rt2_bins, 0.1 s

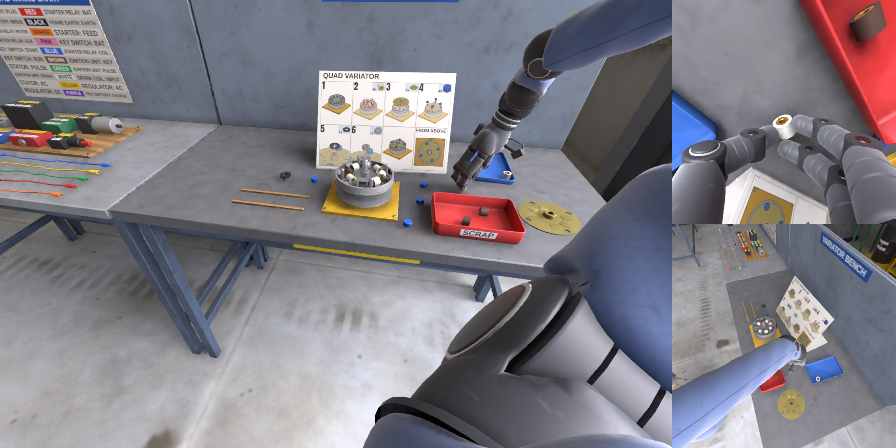R 414 -849 35, 25 9 -96, 10 99 11, 6, tips 0 -17 175, 15 18 178, -15 4 175. Base. Head -43 39. Camera 115 -67 483, 57 -53 -63, -68 -73 0

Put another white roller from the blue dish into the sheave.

0 128 128 134 128 128 128 254 128 128 128 128 128 128 128 128 128 128 128 128 128 128
